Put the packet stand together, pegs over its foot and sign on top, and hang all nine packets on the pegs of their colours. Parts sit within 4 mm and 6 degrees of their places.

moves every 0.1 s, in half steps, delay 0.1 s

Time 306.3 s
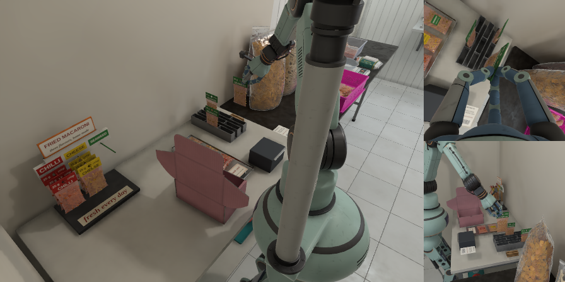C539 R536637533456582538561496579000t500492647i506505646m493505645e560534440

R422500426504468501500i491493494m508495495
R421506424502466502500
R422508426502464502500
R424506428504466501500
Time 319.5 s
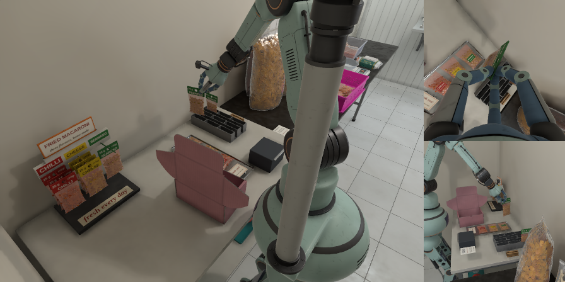C539 R488639509446580525532493594000t500490646i507504646m495504646e545531432

R445512421504464501500
R445510419502464502500
R446510417502464502500
R446508415504464501500
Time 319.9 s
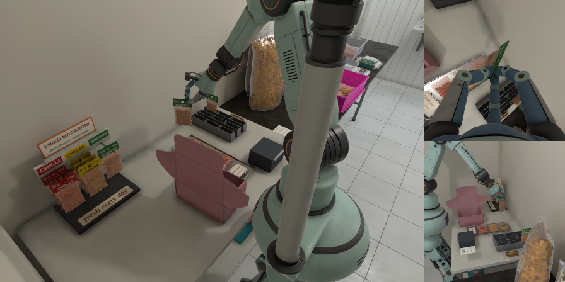C539 R478642493441580514509490599000t500490646i507504646m495504646e541531428

R446508415504464499500
R446508413502464500500
R444510415502464502500
R442510418502464502500
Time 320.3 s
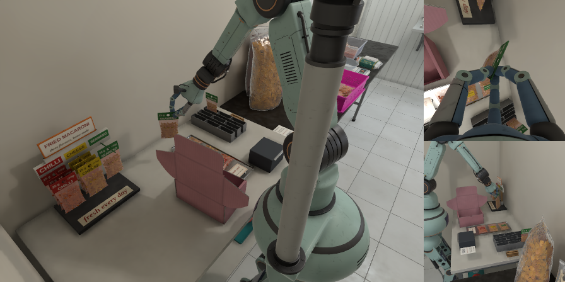C539 R464644472440580498479486597000t500490646i507504646m495504646e536530425

R439512419504464501500
R437514421504464501500
R431516424502464502500
R428516429502464502500
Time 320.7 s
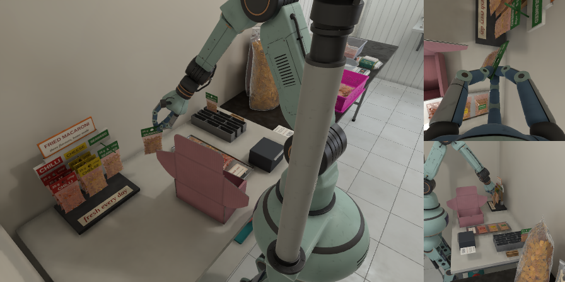C539 R451647453442580484454483587000t500490646i507504646m495504646e529532422

R426520437504464501500
R423524442504464501500
R432522455502470502500
R447518468502478500500
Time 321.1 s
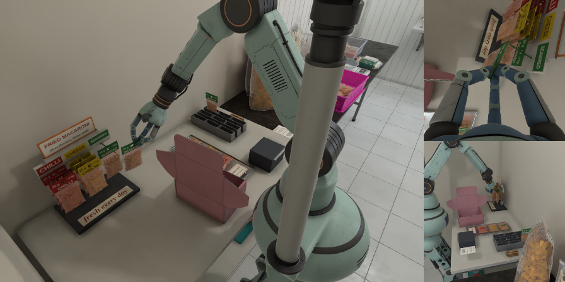C539 R437650440447580473434481573000t500490646i507504646m495504646e517538422

R468510482502486500500
R486504493
hold
hold
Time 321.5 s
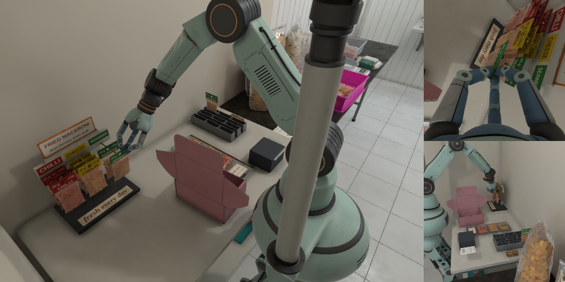C539 R427654434452581466424480562000t500490646i507504646m495504646e511543422

hold
hold
R489502506499498504500
R478506513
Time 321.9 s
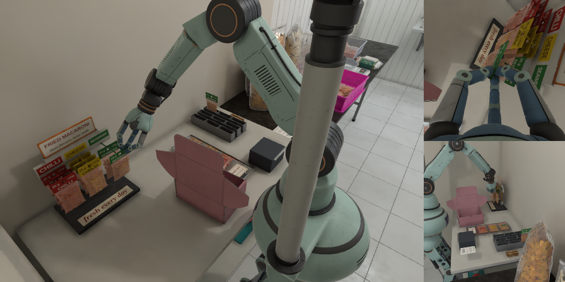C539 R427654434451581466424480562000t500490646i507504646m495504646e511543423

R471506520498498502500
R470504524
R467504527
R463502530500500502500
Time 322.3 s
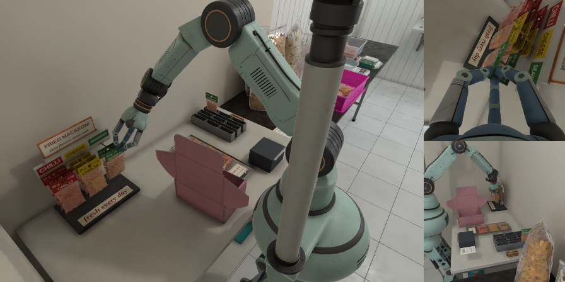C539 R421655438450579465424479561000t500490646i507504646m495504646e508547425

R467504527
R475508519
R486506511
hold
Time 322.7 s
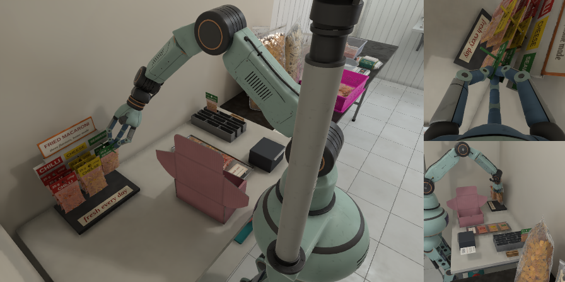C539 R414656444450579465424479561000t500490646i507504646m495504646e504553429

hold
hold
hold
hold
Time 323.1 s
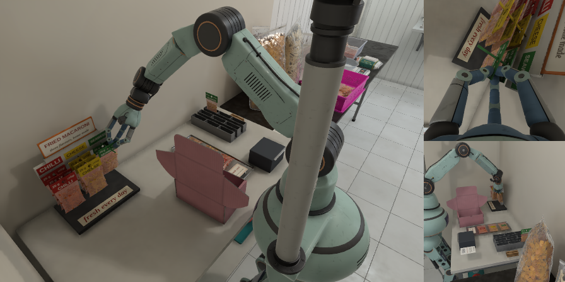C539 R414656444450579465424479561000t500490646i507504646m495504646e503554429

hold
Rt500504498i495497497m506496497
Rt500499500i499500500m501500500
Rt500498500i502501500m498501500
Rt500496500i504502500m496502500
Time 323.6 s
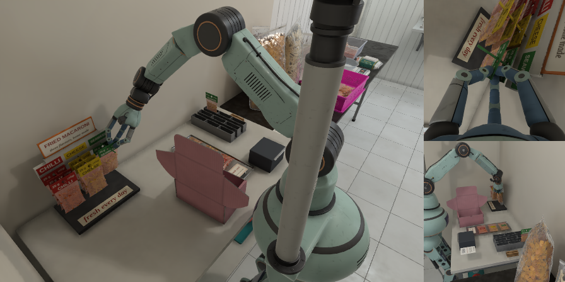C539 R414656444450579465424479561001t500489647i507504646m494504647e503554429

Rt500491500i508504500m490505500
Rt500491500i509505500m491505500
Rt500496500i506503500
hold
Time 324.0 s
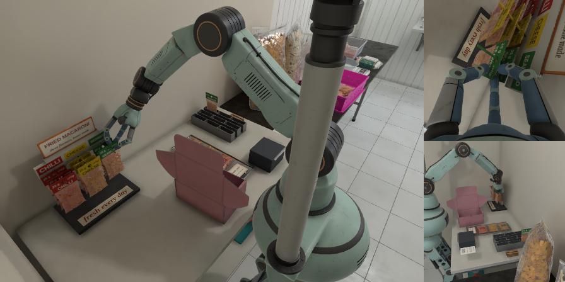C539 R414656444450579465424479561017t500481647i513508646m487508647e503554429

hold
hold
R503488504
R510472508
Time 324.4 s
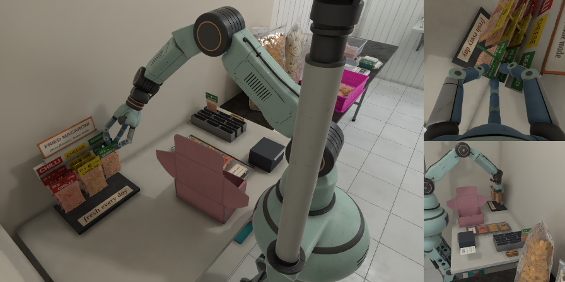C539 R414656444450579465424479561022t500481647i516509646m484510647e503554429

R527456511
R546444513500502498500
R560450525498510498500
R572470543496522499500
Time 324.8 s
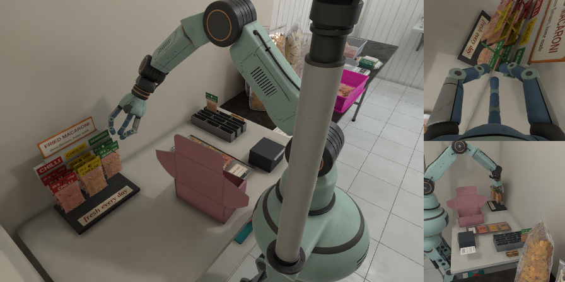C539 R421646447449579466425479562022t500481647i516509646m484510647e509547428

R578488562496530499500
R575498568496534499500
R572504573495534497500
R570508575495534497500
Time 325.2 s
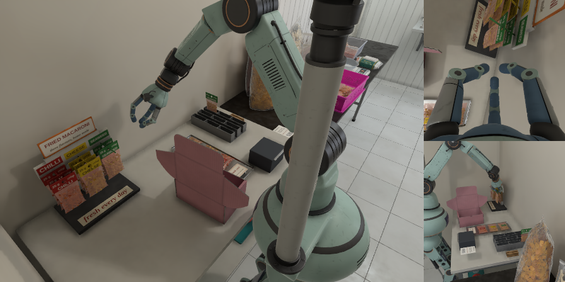C539 R437643461443578475441482579022t500481647i516509646m484510647e521540429

R567512578496534499500
R567514578496534499500
R567516578495534497500
R563516577497532496500
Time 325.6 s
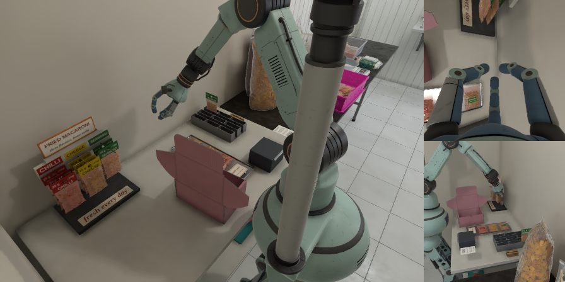C539 R450645476439578486460485591022t500481647i516509646m484510647e528538433

R563518579498532498500
R561516579496532499500
R563518579496534499500
R563518579498532498500
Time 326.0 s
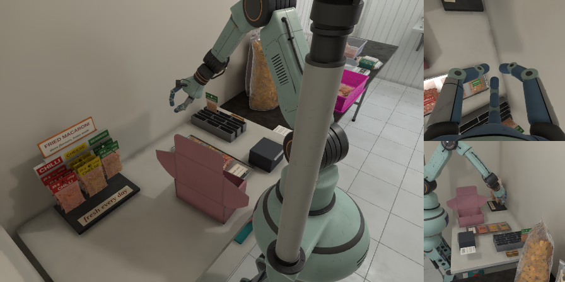C539 R464649494438578499484489598022t500481647i516509646m484510647e533540439

R561518577498532498500
R561518579498532498500
R563518579498532498500
R561516579496532499500
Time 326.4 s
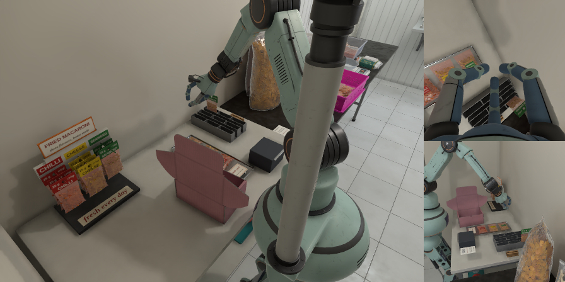C539 R480653514440579513511492599022t500481647i516509646m484510647e538543446

R563518579496534499500
R563516579498532498500
R563516577498532498500
R561516577498532498500
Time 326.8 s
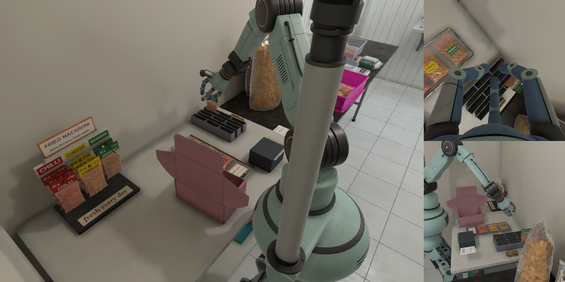C539 R494657531446580525535495594022t500481647i516509646m484510647e543547453

R561516579498532498500
R561516579498532498500
R552514567498528498500
R539510549498522498500
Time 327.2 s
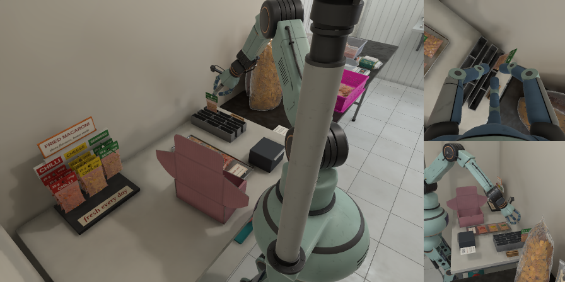C539 R508661549453582534556497583022t500481647i516509646m484510647e547554460

R522506530500514500500
R509502513
hold
hold
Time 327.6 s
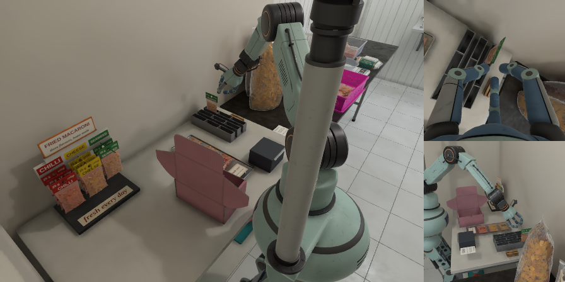C539 R512662555456582538563497578022t500481647i516509646m484510647e549557463

hold
R488516511500500498500
R478532521500502498500
R473546526
R475550528
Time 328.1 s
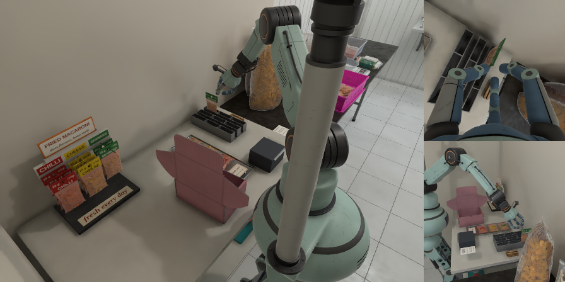C539 R510665557457582538563497578022t500481647i516509646m484510647e547561465

R484546520
R488536511502502500500
R495518505
hold
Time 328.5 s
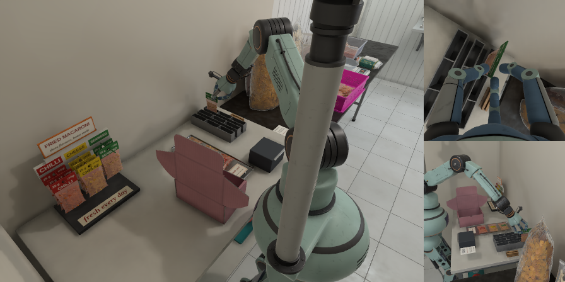C539 R506675561458582538564497577022t500481647i516509646m484510647e545570470

R500500500
hold
Rt500505500i496498500m504497500
hold
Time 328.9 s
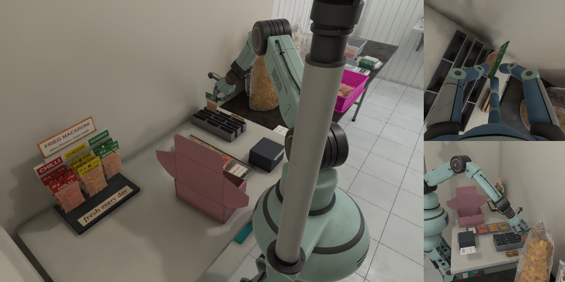C539 R506676561458582539564496577022t500481647i516509646m484510647e544570470

Rt500505500i496498500m505497500
Rt500505500i496498500m505497500
Rt500505500i496498500m505497500
Rt500505500i496498500m505497500
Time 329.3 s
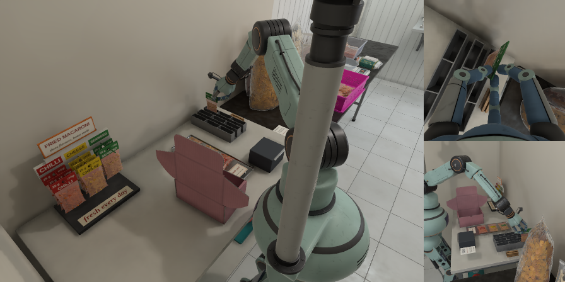C539 R506676561458582539564496577009t500488647i512507647m489506647e544570470

Rt500505500i496497500m505497499
Rt500500499i496497500m501499499
Rt500499499i495497500
Rt500503499i498498499m502498499
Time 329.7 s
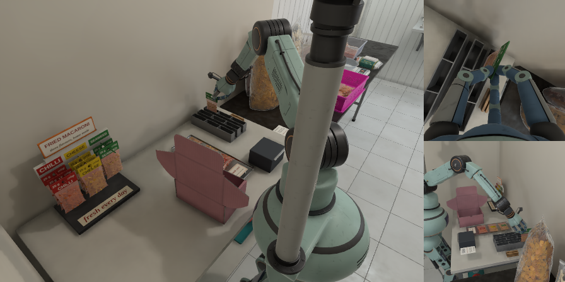C539 R506676561458582539564496577004t500489647i508505647m492505647e544570470

Rt500508498i496497497m506496497
Rt500511496i493495495m511494495
R500496500t500511495i490493493m512492493
R500476500
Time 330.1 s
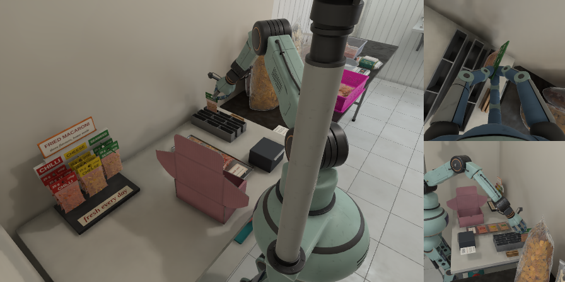C539 R506676561458582539564496577001t500491647i507505647m494505647e544570470

R500450500
R500424500m510492493
R500406498
R502396500
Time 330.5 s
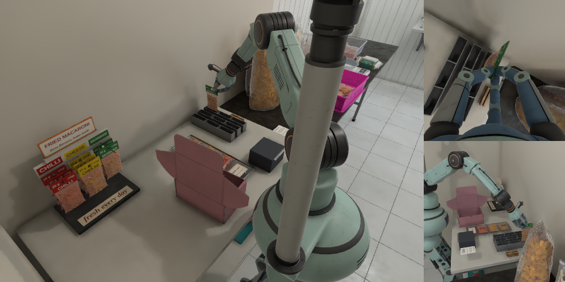C539 R506663562458582539564496577000t500491647i507505647m494505647e545564467

R500392498
R496394489500494500500
R489408476500488500500i491492493m509491493
R475448448500478500500
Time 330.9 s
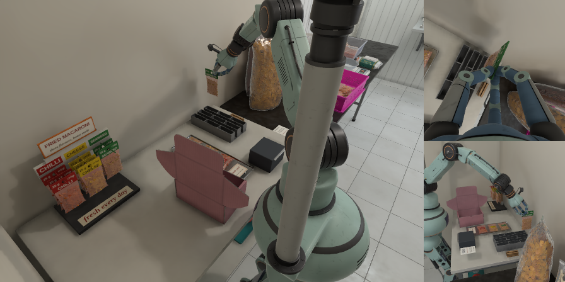C539 R505640560457582538562496579000t500491647i507505647m494505647e547553459

R460490422500468500500
R453512408500462500500
R453516408500462500500
R450516406500462500500
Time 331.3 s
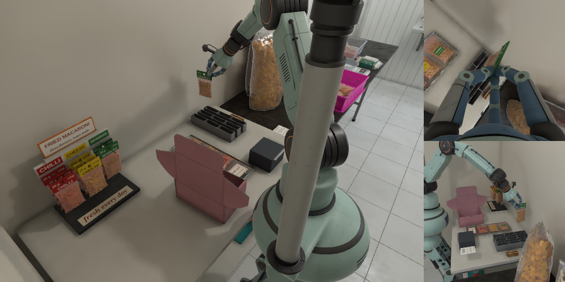C539 R497637545450582529544495589000t500491647i507504646m494504646e546545452

R450516404500462500500i490494493m511493493
R451514408500464502500
R451514408500466502500
R451516408500466500500
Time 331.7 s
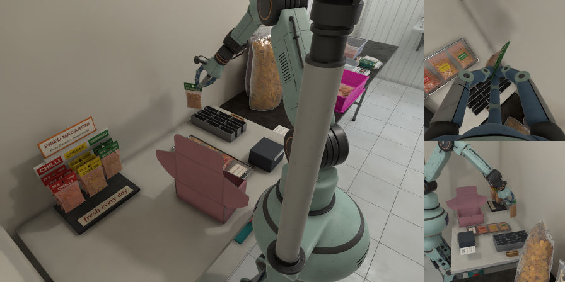C539 R485641521443581513515494599000t500491647i507505646m495505646e543541445

R451514408500466500500
R450514406500466500500
R450514406500466500500
R452514406500466500500
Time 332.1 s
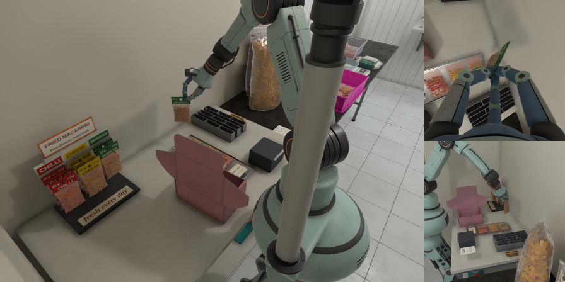C539 R474644500442581499489493599000t500491647i507505646m495505646e538538440

R453512408500468502500
R451510408500468502500
R448512406502468500500
R446512407502468500500
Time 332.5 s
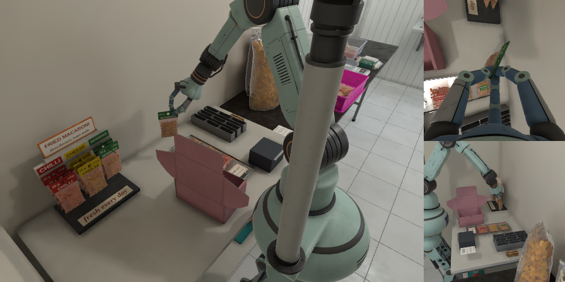C539 R463647479443581486465492593000t500491647i507505646m495505646e533537435

R444512407500468500500
R443512412500470500500
R439512412500470502500
R433512414500470502500
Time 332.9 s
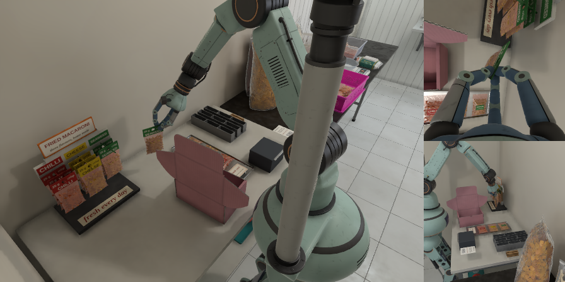C539 R451649458448582474444491582000t500491647i507505646m495505646e526537430

R428512419500472502500
R426514425500474500500
R425514434500474500500
R437512452500480502500
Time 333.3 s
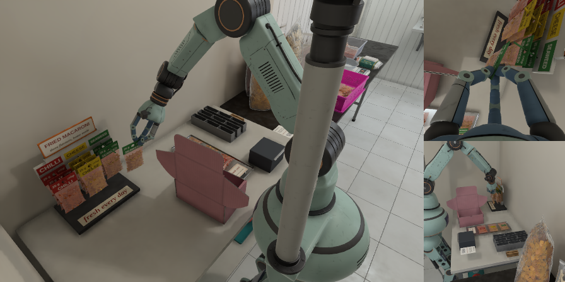C539 R435652440455582464428491569000t500491647i507505646m495505646e516541426

R455508468500486502500
R476504484
R493500495
hold
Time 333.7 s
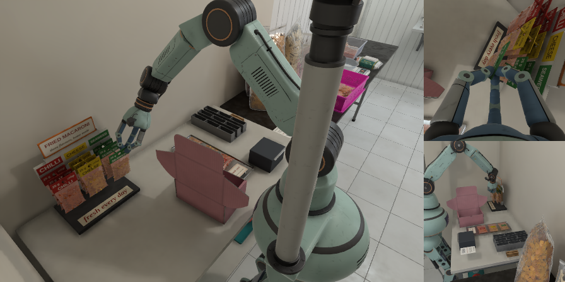C539 R427654434458582461422490562000t500491647i507505646m495505646e509546424

hold
R498500500504502497500
R494498499511504492500
R489498498516506489500
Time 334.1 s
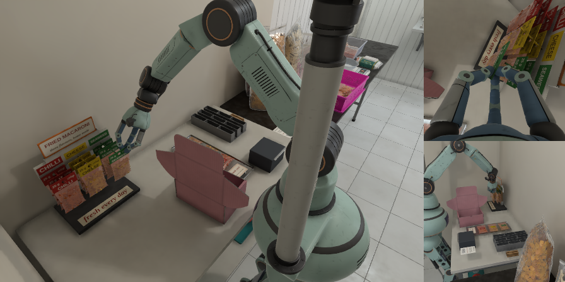C539 R426654434459583463423490562000t500491647i507505646m495505646e509546424

R484498499518506486500
R477498509513504491500
R473500518505502497500
R474506522
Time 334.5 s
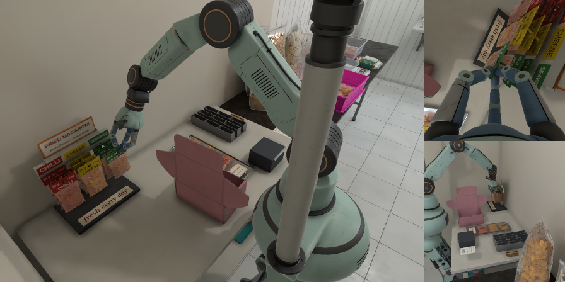C539 R422654436464589473424489564000t500491647i507505646m495505646e507545420

R476508521
R486504513
R496502503
hold
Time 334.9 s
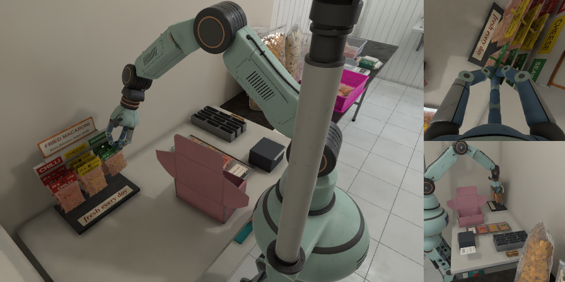C539 R418655439465590473424489564000t500491647i507505646m495505646e504549423

hold
hold
Rm510492493
Rt500506497i494496496m506495496
Rt500501499i499499499m501499499
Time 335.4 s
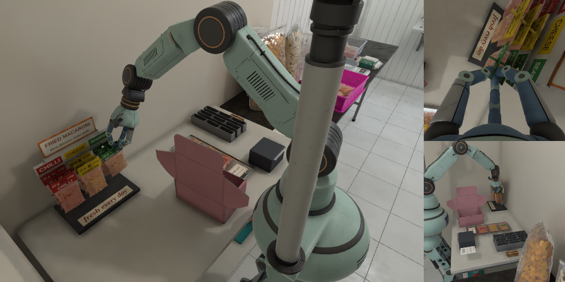C539 R418655439465590473424489564000t500491647i507505646m494505646e504549422

Rt500498500i502501500m499501500
Rt500496500i503502500m497502500
Rt500492500i507503500m493504500
Rt500481499i518509500m483509500
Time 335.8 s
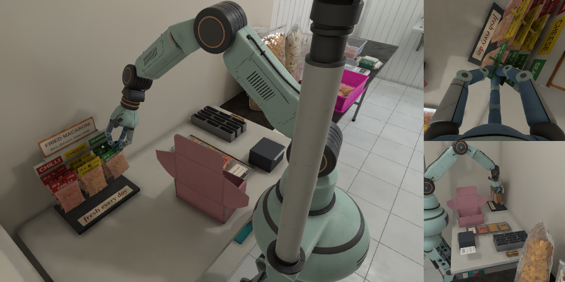C539 R418655439465590473424489564006t500488647i509506646m492506646e504549422

Rt500482499m482509500
Rt500488499
Rm493503500
Rt500499500
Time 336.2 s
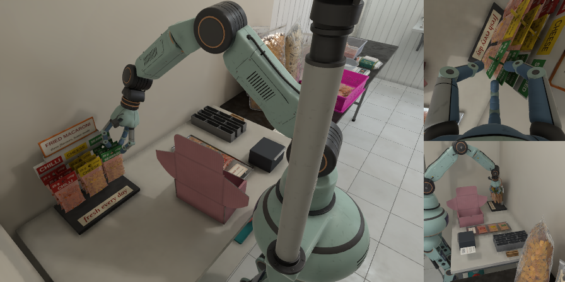C539 R418655439464590473424489564043t500470646i525514646m475515646e504549422

hold
R500498500
R503492504
R510474508
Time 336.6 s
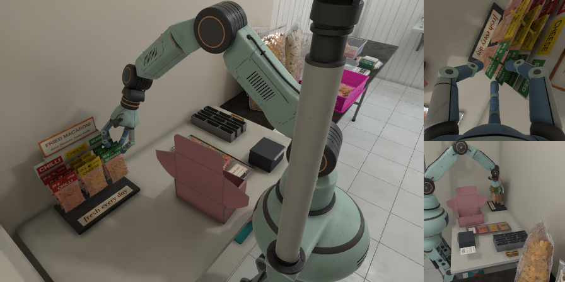C539 R418655439465590473424489564045t500469646i526515646m474515647e504549422

R524454509
R544440505
R558434494
R569432476
